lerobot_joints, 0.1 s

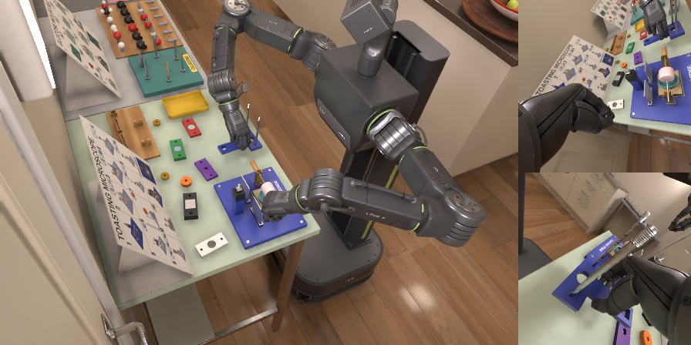R joints 108 52 -111 120 121 -49 -44, 396 -94 72, 0 0 -100, -13 99 0, 25, tips 13 19 105, 19 57 105, 4 56 105, -8 34 51, -18 33 45. L joints 134 73 -117 109 115 -64 -15, 472 278 202, 0 0 -100, -67 74 0, 0, tips 12 -35 104, 20 -42 105, 5 -42 105, -8 -35 51, -18 -34 46. Torso joints 609. Base. Camera 803 759 1046, -32 -56 -76, -90 43 6
{"right_j1.pos": 108.0, "right_j2.pos": 52.1, "right_j3.pos": -111.4, "right_j4.pos": 119.9, "right_j5.pos": 121.2, "right_j6.pos": -49.0, "right_j7.pos": -43.8, "right_grip.pos": 31, "right_thumb_x.pos": 12.9, "right_thumb_y.pos": 19.2, "right_thumb_z.pos": 104.7, "right_index_x.pos": 19.4, "right_index_y.pos": 56.9, "right_index_z.pos": 105.3, "right_middle_x.pos": 4.4, "right_middle_y.pos": 56.3, "right_middle_z.pos": 104.9, "right_ring_x.pos": -8.1, "right_ring_y.pos": 33.9, "right_ring_z.pos": 50.6, "right_little_x.pos": -17.7, "right_little_y.pos": 33.2, "right_little_z.pos": 45.4, "left_j1.pos": 133.6, "left_j2.pos": 72.9, "left_j3.pos": -117.0, "left_j4.pos": 108.6, "left_j5.pos": 115.4, "left_j6.pos": -64.2, "left_j7.pos": -15.3, "left_grip.pos": 0, "left_thumb_x.pos": 12.4, "left_thumb_y.pos": -35.3, "left_thumb_z.pos": 104.0, "left_index_x.pos": 19.7, "left_index_y.pos": -41.8, "left_index_z.pos": 105.2, "left_middle_x.pos": 4.9, "left_middle_y.pos": -41.6, "left_middle_z.pos": 104.7, "left_ring_x.pos": -8.4, "left_ring_y.pos": -34.7, "left_ring_z.pos": 50.9, "left_little_x.pos": -17.8, "left_little_y.pos": -33.9, "left_little_z.pos": 46.1, "t1.pos": 609.1, "forward.pos": 0.0, "left.pos": 0.0, "turn_left.pos": 0.0}

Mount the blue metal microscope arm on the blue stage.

{"right_j1.pos": 111.7, "right_j2.pos": 42.0, "right_j3.pos": -108.1, "right_j4.pos": 115.5, "right_j5.pos": 124.2, "right_j6.pos": -48.5, "right_j7.pos": -34.7, "right_grip.pos": 13, "right_thumb_x.pos": 15.8, "right_thumb_y.pos": 49.8, "right_thumb_z.pos": 93.6, "right_index_x.pos": 17.8, "right_index_y.pos": 41.8, "right_index_z.pos": 100.4, "right_middle_x.pos": 4.3, "right_middle_y.pos": 41.7, "right_middle_z.pos": 99.0, "right_ring_x.pos": -8.1, "right_ring_y.pos": 33.9, "right_ring_z.pos": 49.1, "right_little_x.pos": -17.7, "right_little_y.pos": 33.2, "right_little_z.pos": 43.9, "left_j1.pos": 133.5, "left_j2.pos": 73.0, "left_j3.pos": -117.1, "left_j4.pos": 108.6, "left_j5.pos": 115.3, "left_j6.pos": -64.1, "left_j7.pos": -15.4, "left_grip.pos": 0, "left_thumb_x.pos": 12.7, "left_thumb_y.pos": -38.9, "left_thumb_z.pos": 102.8, "left_index_x.pos": 18.9, "left_index_y.pos": -39.1, "left_index_z.pos": 104.1, "left_middle_x.pos": 4.5, "left_middle_y.pos": -40.3, "left_middle_z.pos": 103.9, "left_ring_x.pos": -8.5, "left_ring_y.pos": -34.9, "left_ring_z.pos": 50.9, "left_little_x.pos": -17.4, "left_little_y.pos": -34.0, "left_little_z.pos": 46.1, "t1.pos": 609.9, "forward.pos": 0.0, "left.pos": 0.0, "turn_left.pos": 0.0}
